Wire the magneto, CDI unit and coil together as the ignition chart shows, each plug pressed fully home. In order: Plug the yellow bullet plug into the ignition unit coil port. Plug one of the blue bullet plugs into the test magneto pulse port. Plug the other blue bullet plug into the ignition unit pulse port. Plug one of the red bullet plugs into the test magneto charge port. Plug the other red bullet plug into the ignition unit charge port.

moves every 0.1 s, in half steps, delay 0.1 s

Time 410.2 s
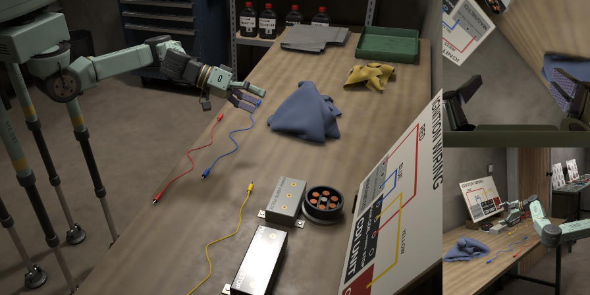C535 R519632481591534478493566574120e439632580

R476466410518534440500
R477424438526536428500
R472392464537536419500
R458388478549536412500e466466547
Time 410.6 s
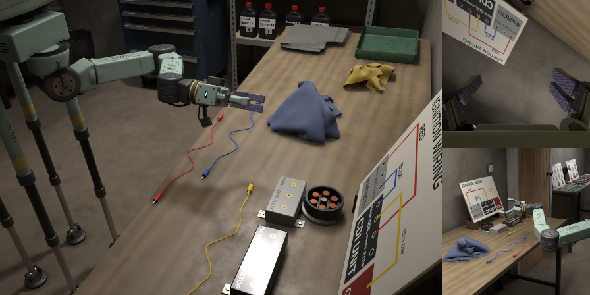C535 R515620465590496457540544580120e441638577

R441416479557534415500
R428452477564532417500e459462550
R424488478569528421500e460470542
R426524484576526423500e457470542
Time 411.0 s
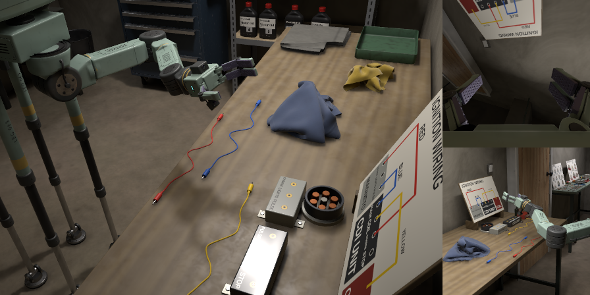C535 R501605460565472429566473571120e434630587

R434558493578524429500e455468540
R444586508582522433500e454468536
R457608526587520439500
R471618540589520444500
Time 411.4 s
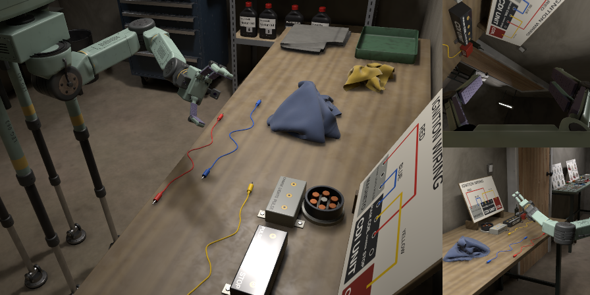C535 R488619459541494409543413525120e424622596

R482614541584520442500e473482518
R490590522573522444500e499490498
R498564501563524444500e520490483
R505548490557524444500e530496477
